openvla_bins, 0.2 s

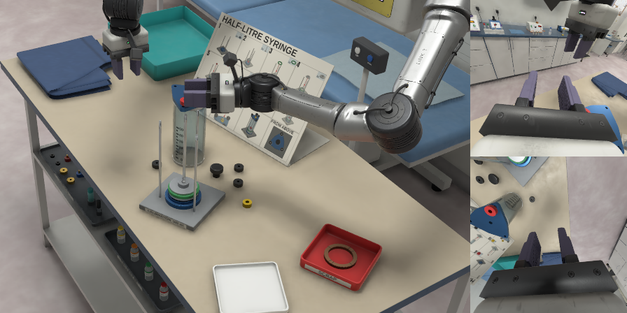R -258 -206 1714, -6 80 59, -85 27 -45, 33. L -105 -147 1665, -100 0 -2, -2 -60 80, 39. Base. Camera 1191, 6 -80 -59

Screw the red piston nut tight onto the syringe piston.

128 128 128 128 128 128 90 137 106 158 128 133 132 106 128 128 128
